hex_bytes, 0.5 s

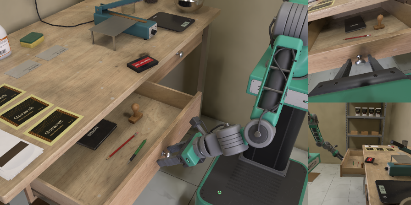R 49 783 751, -65 65 39, 51 0 86, 59. Camera 829, 1 60 80, 100 -1 0

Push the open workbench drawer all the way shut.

B707E5C4D80A9687F2755
